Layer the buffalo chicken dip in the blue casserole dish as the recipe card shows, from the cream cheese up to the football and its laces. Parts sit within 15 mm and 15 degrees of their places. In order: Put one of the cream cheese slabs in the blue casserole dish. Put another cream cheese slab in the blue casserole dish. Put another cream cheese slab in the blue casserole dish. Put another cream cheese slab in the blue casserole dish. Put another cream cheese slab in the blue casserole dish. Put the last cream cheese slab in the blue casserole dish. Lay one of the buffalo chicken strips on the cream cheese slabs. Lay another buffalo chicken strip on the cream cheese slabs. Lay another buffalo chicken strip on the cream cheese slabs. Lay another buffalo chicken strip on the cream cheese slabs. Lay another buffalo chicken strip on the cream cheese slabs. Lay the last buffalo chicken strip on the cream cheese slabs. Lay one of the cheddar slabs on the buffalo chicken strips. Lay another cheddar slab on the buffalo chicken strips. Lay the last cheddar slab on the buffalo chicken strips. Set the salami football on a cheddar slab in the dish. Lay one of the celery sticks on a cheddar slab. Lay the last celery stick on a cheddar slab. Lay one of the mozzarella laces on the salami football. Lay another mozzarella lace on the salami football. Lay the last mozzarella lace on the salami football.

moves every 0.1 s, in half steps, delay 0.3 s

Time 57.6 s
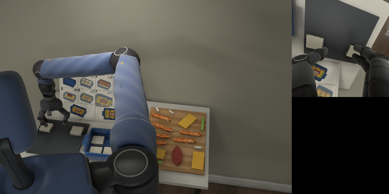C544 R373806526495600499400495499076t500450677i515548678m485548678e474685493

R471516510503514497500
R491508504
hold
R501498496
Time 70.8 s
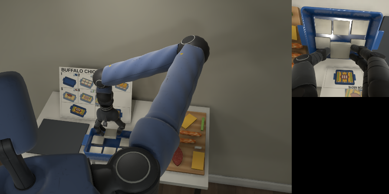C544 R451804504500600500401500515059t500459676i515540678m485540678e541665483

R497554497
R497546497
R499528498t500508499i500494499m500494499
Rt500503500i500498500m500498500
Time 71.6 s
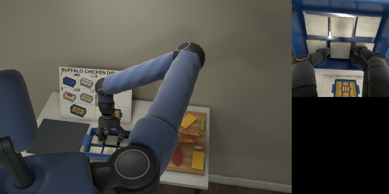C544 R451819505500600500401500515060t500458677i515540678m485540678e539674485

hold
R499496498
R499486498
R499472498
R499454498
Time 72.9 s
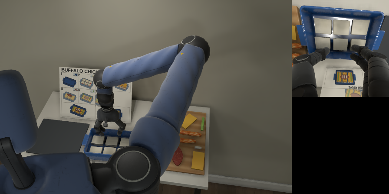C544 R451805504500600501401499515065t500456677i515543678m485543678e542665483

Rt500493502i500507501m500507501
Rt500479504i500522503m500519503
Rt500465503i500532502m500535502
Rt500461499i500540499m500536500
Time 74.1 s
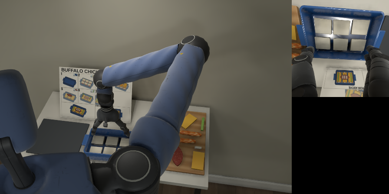C544 R451805505500600500401500515152t500408677i515590678m485591678e541666483

R524500512500486502500t500508499i500490499m500490499
R531500515501484502500t500507500i500489500m500489500
R536500521501480502500t500506500i500488500m500488500
R540502522500478502500t500506500i500488500m500488500e528496486
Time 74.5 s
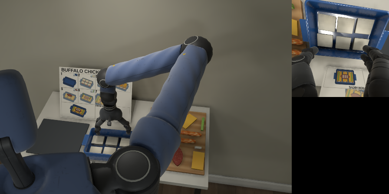C544 R454806506499600500400499509135t500420677i515578679m485578679e544665482

R540502522500478502500t500507500i500488500m500489500e528494486
R542502522501480502500t500507500i500488500m500488500
R540500524501480502500t500508500i500488500m500488500e535518481
R540502524500478502500t500509500i500488498m500488499e535528481
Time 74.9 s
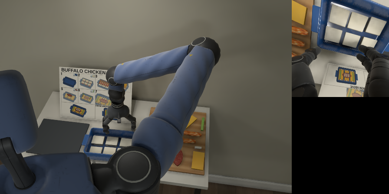C544 R462807511497600500400497494113t500429677i515564678m485564678e550665479

R542502522500478502500t500509500i500488493m500488493
R542502522500478502500t500509500i500488488m500488488
R540500524500478502500t500509500i500487484m500487484
R538502521500478502500t500510498i500489488m500489488
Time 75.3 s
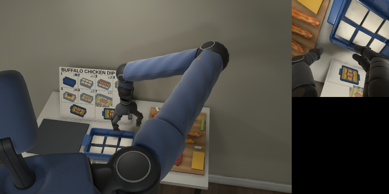C544 R473808517495600499403495476086t500440677i515548677m485548678e558667475

R540502522500480502500t500512491i500490493m500490493
R542502522500480500500t500512487i500498498m500498498
R540502522500478500500t500512484i500496499m500496499
R540502524500478502500t500511489i500498500e505496497
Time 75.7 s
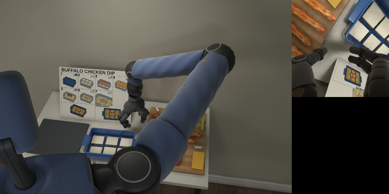C544 R482809523494600497409493460059t500451676i515532661m485532661e563667472

R540502524500478502500t500509494m500497500
R542502522500478502500t500503501i500500501m500499500
R540502522500478502500t500496504i500498499m500498499e512514494
R540500524500478502500t500495501i500499500m500499500e512524494
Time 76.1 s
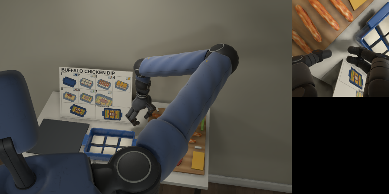C544 R492810528493600495417491445039t500467659i515528660m485528660e565666471

R542502524500480500500t500504498i500499500m500499500
R542502522500480500500
R538500523500478502500
R538500523498478501500e492514506
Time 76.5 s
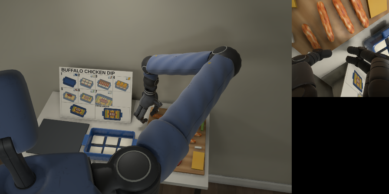C544 R501811534492599493428489432039t500465661i515527660m485527660e568668469

R540502522498478500500e493524504
R540502522500478500500
R538502521500480500500
R533500518498482500500
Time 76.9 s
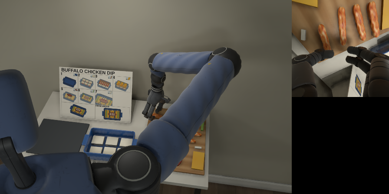C544 R510812539492599490440487421033t500471659i515527660m485527660e568669469

R525500514498486500500
R520500511500488500500m500501500
R519498508500490500500
hold
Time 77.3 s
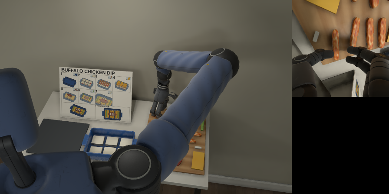C544 R518813544493599488453486413033t500471658i515527660m485526660e566671470

R502496499
hold
hold
hold
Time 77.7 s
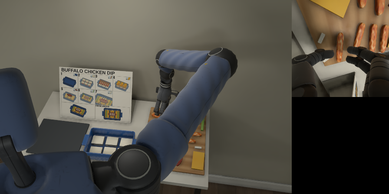C544 R522814546493599487458485411033t500472658i515527660m485527660e565671471

R493510496
R489524495500500498500
R489538495
R490544498t500504500i500496500m500496500
R494534499t500505500i500495500m500495500
R499520496i500495500
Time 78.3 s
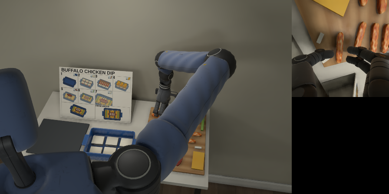C544 R521817545494599487458486411033t500472658i515527660m485527660e564673472

R499506496t500503500i500495500m500495500
Rt500502500i500499500m500495500
R499496498t500497500i500501500m500495500
Rt500500499i500499499m500499499
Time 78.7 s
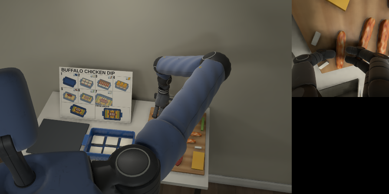C544 R520825546494599487458486411025t500476658i515523660m485523660e561677473

Rt500504497i500495498m500498498
Rt500508496i500493497m500496497
Rt500508496i500493497
R499492498t500508497i500493498m500493498
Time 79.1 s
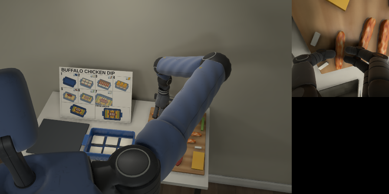C544 R520825545494599487458486411024t500475658i515522660m485520660e561678473

R499486498
R499478498t500508497i500493498
R497458497500502500500t500509497
R493434494500504500500t500509496i500492497m500493497e509470498
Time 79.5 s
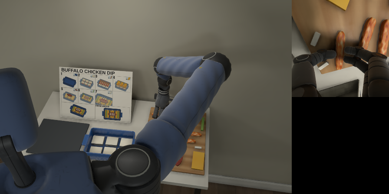C544 R520825546494599487458486411020t500477657i515519659m485520659e561678473

R473418483498510501500e510462494
R449418472495520503500
R429442461493528503500
R414470453491534504500
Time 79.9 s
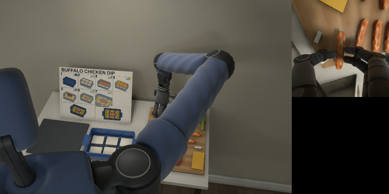C544 R519817545494599488456486411019t500478658i515519660m485519660e564673472

R409492450490536506500e497520505
R408502452492536508500e499522504
R409504450492538508500e500526500
R409502448492538508500e502530499
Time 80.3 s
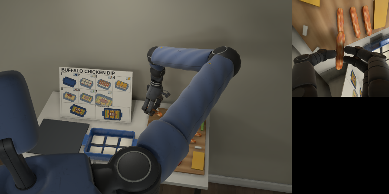C544 R505804538489598486440482422019t500478658i515519660m485519660e567669469

R407502448493536511500e505530497
R407504448493536511500
R407502450495538511500
R407504450495538511500
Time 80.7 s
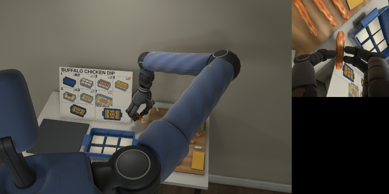C544 R485805528480597485422475443019t500478658i515519660m485519660e568673469

R409504448497538512500e506534493
R409504448497538512500e503530495
R408502446497538512500e499532498
R408504446499536512500
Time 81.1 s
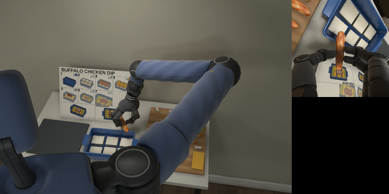C544 R464806517470595488411467468019t500478658i515519660m485519660e569680468

R409502450501536513500
R413504451500534510500
R433502460500526508500e487526505
R457500474501518506500
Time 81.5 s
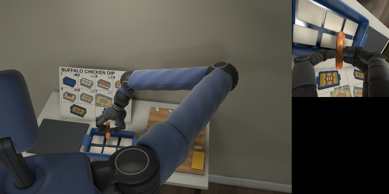C544 R444807507461592497408461494019t500478658i515519660m485519660e568686468

R478498487501510504500
hold
hold
hold
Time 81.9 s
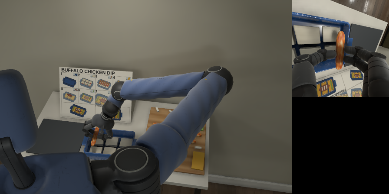C544 R430808500456590506411456513019t500478658i515519660m485519660e565692469

R499512496
R497526497
R497536497
R496538499501498502500
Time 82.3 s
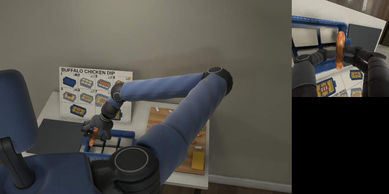C544 R429808499455589507412455514019t500478658i515519660m485519660e565692469

R499532498
R500522498t500507497i500494497m500495498
R499506498t500502499i500498499m500498499
Rt500499500i500501500m500501500
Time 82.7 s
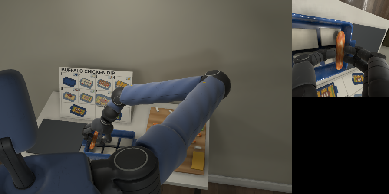C544 R429816499455589506412454513019t500478658i515519660m485519660e563697469

Rt500498500i500502500m500502500
Rt500497500i500503500m500503500
R499496498
Ri500503500m500503500
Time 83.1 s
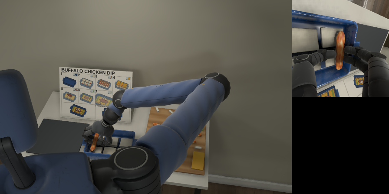C544 R429819499454589506412454513020t500477659i515520660m485520660e563699469

R500494498
R503482497500500498500e504486501
R505464497t500497500i500504500m500504500e508478500
R519442505500494498500m500503500e520464494
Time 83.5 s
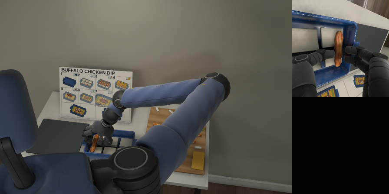C544 R429819499454589507412454513026t500474659i515522660m485523660e563699469

R540430511499484496500t500498500e527454490
R567448520498474491500e532450487
R586474526498468489500e528460486
R594492530500464490500e524468487
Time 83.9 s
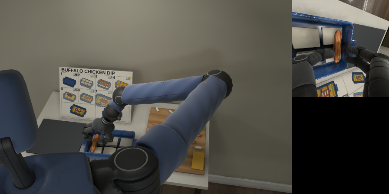C544 R430814499455589507412455512030t500473659i515525660m485525660e566694468

R596500530501462488500
R596502530501462488500
R596502528501462488500
R594502528503464488500e504476499
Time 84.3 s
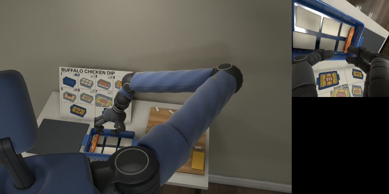C544 R449805505460592497409460490033t500472659i515527660m485527660e572684465

R594502528503464488500e500474502
R594500528505464489500e502478499
R594502528507464489500e501480502
R596504528507462489500
